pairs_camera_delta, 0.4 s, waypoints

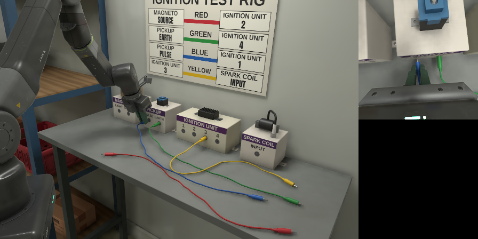R -145 3 1208, 22 74 63, 80 23 -55, 10. Camera 496, 2 -93 -37

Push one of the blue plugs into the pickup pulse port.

position x=+7 y=-4 z=+10 rotation rx=+0.7 ry=+0.3 rz=-0.7 grip=-9
